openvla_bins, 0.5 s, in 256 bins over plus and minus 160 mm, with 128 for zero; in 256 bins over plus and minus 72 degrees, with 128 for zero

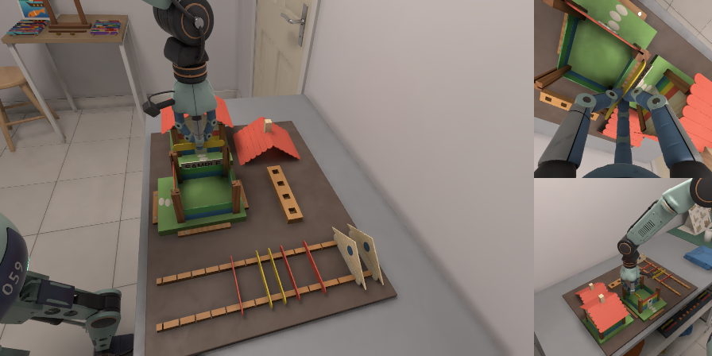R -153 -81 610, -8 72 69, -28 -68 68, 0, tips 0 -8 146, 5 4 146, -5 4 146. Base. Camera 1320, 8 -71 -70

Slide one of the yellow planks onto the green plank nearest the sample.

127 132 133 128 128 128 51 128 128 128 128 128 128 128 128 128 128 128 128
